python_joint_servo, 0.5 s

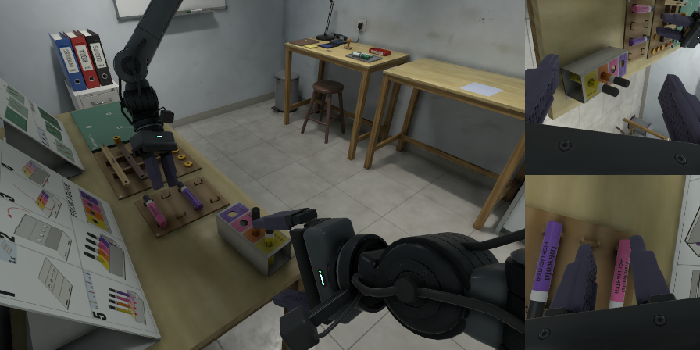R joints -8 65 -39 83 -43 23 140, 245 -363 897, 7 68 -73, 84 36 42, 34. L joints 38 55 -115 122 12 -13 -75, 198 37 1005, 19 -79 -59, -8 -61 79, 94. Torso joints 658. Base. Camera 348 253 1332, -42 -69 -58, -85 52 -1
right.servo_j([-0.141, 1.131, -0.677, 1.448, -0.742, 0.407, 2.436])
right.gripper.move(0.034)
left.servo_j([0.661, 0.956, -2.006, 2.130, 0.203, -0.234, -1.308])
left.gripper.move(0.094)
torso.move(0.658)
base.move(0.000, 0.000, 0.000)

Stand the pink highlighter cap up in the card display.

right.servo_j([0.291, 0.921, -0.867, 0.876, -1.180, 0.489, 2.561])
left.servo_j([0.661, 0.955, -2.006, 2.129, 0.202, -0.234, -1.308])
